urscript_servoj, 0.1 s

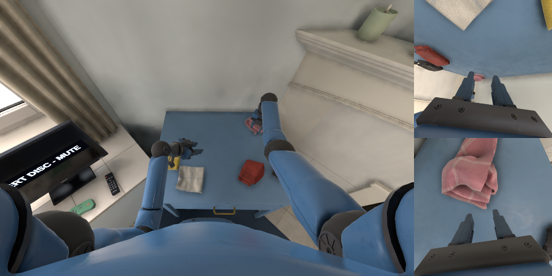R joints 9 45 44 0 -88 -157, 676 -305 242, 1 0 -100, -53 -85 -1, 44. L joints -6 -4 115 35 -78 -47, 497 49 302, 43 -61 -67, 82 57 0, 40. Torso joints 679. Base. Head 0 56. Camera 101 0 987, 56 0 -83, 0 -100 0
servoj([0.1499, 0.7860, 0.7695, 0.0022, -1.5439, -2.7378]) # right
rq_move(136) # right
servoj([-0.0991, -0.0666, 2.0032, 0.6107, -1.3551, -0.8118]) # left
rq_move(146) # left
set_torso([0.679])
set_base([0.000, 0.000, 0.0000])
set_head([-0.0001, 0.9812])

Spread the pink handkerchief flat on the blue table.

servoj([0.1510, 0.7549, 0.7862, 0.0019, -1.5114, -2.8050]) # right
rq_move(141) # right
